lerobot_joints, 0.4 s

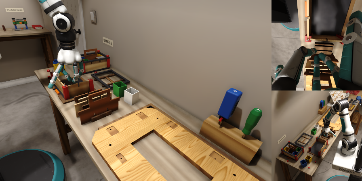R joints 44 25 125 1 30 16, 366 -289 127, 0 0 -100, 51 -86 0, 11, tips 0 -14 147, 112 -36 130, 8 11 146, -8 11 146, -112 -36 130. Torso joints 798. Base. Camera 19 -942 484, 68 53 -51, 64 -77 7
{"j1.pos": 43.6, "j2.pos": 24.9, "j3.pos": 125.0, "j4.pos": 0.6, "j5.pos": 30.2, "j6.pos": 15.5, "grip.pos": 7, "thumb_x.pos": 0.0, "thumb_y.pos": -13.8, "thumb_z.pos": 146.7, "index_x.pos": 111.5, "index_y.pos": -36.1, "index_z.pos": 130.5, "middle_x.pos": 8.5, "middle_y.pos": 10.9, "middle_z.pos": 146.2, "ring_x.pos": -7.9, "ring_y.pos": 10.8, "ring_z.pos": 146.2, "little_x.pos": -112.0, "little_y.pos": -36.1, "little_z.pos": 129.8, "t1.pos": 798.3, "forward.pos": 0.0, "left.pos": 0.0, "turn_left.pos": 0.0}

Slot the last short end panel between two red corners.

{"j1.pos": 49.4, "j2.pos": 30.6, "j3.pos": 114.9, "j4.pos": 0.1, "j5.pos": 34.2, "j6.pos": 37.2, "grip.pos": 7, "thumb_x.pos": 0.0, "thumb_y.pos": -13.4, "thumb_z.pos": 146.5, "index_x.pos": 113.8, "index_y.pos": -36.8, "index_z.pos": 128.2, "middle_x.pos": 7.8, "middle_y.pos": 10.4, "middle_z.pos": 146.1, "ring_x.pos": -8.1, "ring_y.pos": 10.3, "ring_z.pos": 146.1, "little_x.pos": -112.0, "little_y.pos": -36.0, "little_z.pos": 129.7, "t1.pos": 798.3, "forward.pos": -0.1, "left.pos": -0.2, "turn_left.pos": 0.0}
